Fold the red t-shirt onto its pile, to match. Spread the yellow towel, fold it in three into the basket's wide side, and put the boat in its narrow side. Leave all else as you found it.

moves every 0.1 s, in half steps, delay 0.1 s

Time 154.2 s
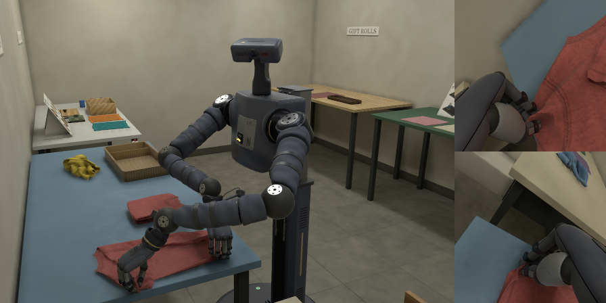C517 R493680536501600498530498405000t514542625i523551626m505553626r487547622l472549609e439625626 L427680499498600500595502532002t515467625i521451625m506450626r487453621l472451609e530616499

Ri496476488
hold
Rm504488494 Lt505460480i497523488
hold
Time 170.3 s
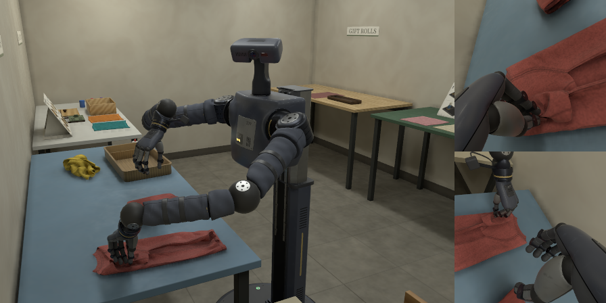C517 R430621585500600500444500417050t515515624i521579626m504579625r487580622l472582609e415599677 L418675525500600500560500420000t513452623i522451625m504453624r487453622l472451609e507617511

Lt506470481
hold
Lm502510495
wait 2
L503492500500486500500
L503484500500470500500t506477487i498515492m503508496r500499500l500499500
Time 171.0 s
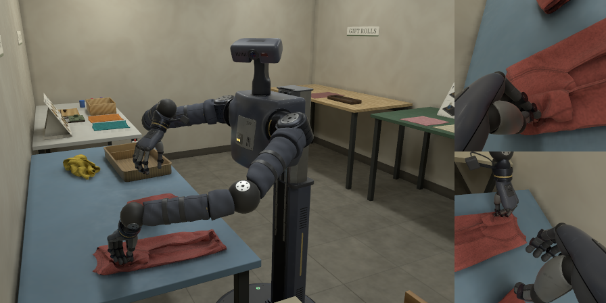C517 R430621585500600500444500417050t515515624i521579626m504579625r487580622l472582609e415599677 L418675525500600500561500421000t512449621i521454624m502452625r487453622l472451609e509617510

L506482500500464500500t504496497i499501498m502499498r500493500l500494500
L506482500500466500500t503507502i500495501m501497500r500494500l500495500
L504482502500466500500t502519503i501486502m500491501r500485501l500489500e527484479
L503482503500464500500t502513503i500492501m500495501r500495500l500495500
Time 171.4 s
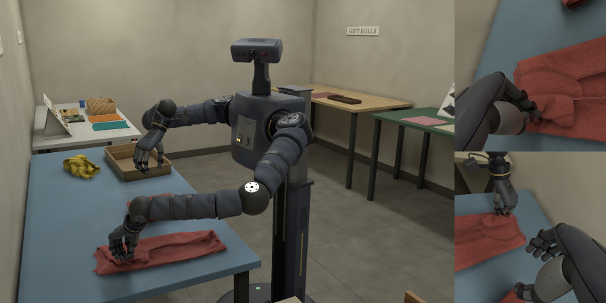C517 R430621585500600500444500417050t515515624i521579626m504579625r487580622l472582609e415599677 L419671525500600500579500439000t513450621i521452624m503449624r487447622l472446609e516615505

L506490503499464501500t502520503i500487501m500488501r500492500l500490500
L508498503499464501500t502514504i501492502m500495501r500499499l500497500
L507500505500464500500t500512501i500490501m500491501r500492500l500491500
L506500503500464500500t501504500i500496500m501497500r500496500l500496500
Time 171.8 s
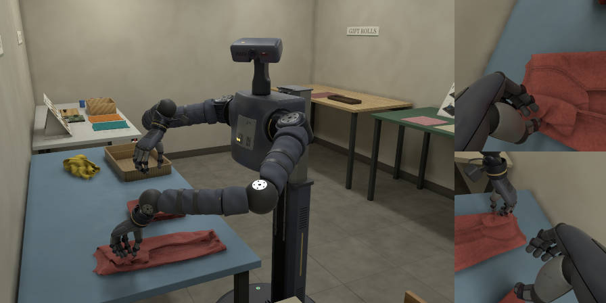C517 R430621585500600500444500417050t515515624i521579626m504579625r487580622l472582609e415599677 L420669526500600499593500463012t514467624i522440626m503439625r487439621l472438609e520614502

L506502503501464501500t501507500i499493500m501493500r500493500l500493500
L506502503501464501500t501502500i499498499m501498499r500498500l500498500
L506500503500464500500t500506500i500494500m500494500r500495500l500494500
L506500503500464500500t500503500i500497500m500497500r500497500l500497500
